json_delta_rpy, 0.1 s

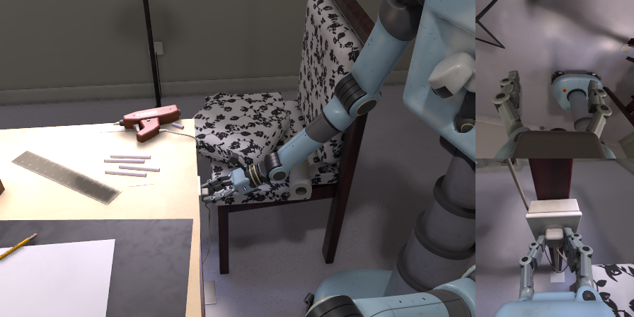R 415 -489 519, 87 -27 -42, -29 -96 0, 30. L 501 241 774, 0 0 -100, 0 -100 0, 104. Camera 715 439 1495, -30 -70 -65, -92 39 1

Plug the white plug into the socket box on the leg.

{"right": {"position": {"x": -1.8, "y": 0.5, "z": 0.1}, "grip": 0.00}, "left": {"position": {"x": -0.4, "y": -0.4, "z": 0.0}}}
